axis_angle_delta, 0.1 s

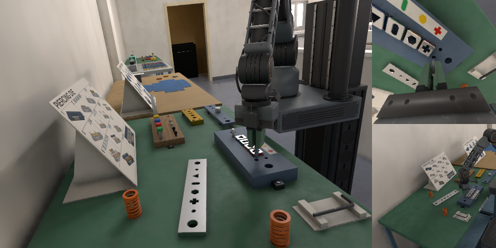R 329 337 91, 0 0 -100, -71 70 0, 8. Base. Camera 592 870 371, -14 -93 -34, -98 19 -11

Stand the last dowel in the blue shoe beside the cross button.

position: 0.0 -0.1 -0.2; rotation: 0.55 -0.84 0.00 0.5; gripper: 0.0
base: 0.0 0.0 0.0
